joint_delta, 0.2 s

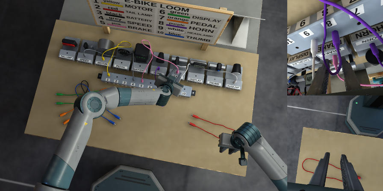R joints 77 70 -75 120 95 -102 51, 448 -398 1031, -18 0 -98, 0 100 0, 28. L joints 85 -3 -122 68 42 -43 90, 800 -136 882, 67 -22 -71, 31 95 0, 29. Torso joints 775. Base. Camera 340 -67 2308, 22 5 -98, 19 -98 -1

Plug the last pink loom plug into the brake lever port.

R504500502501504496502500 L566548514665488419560500 T496 B500500500
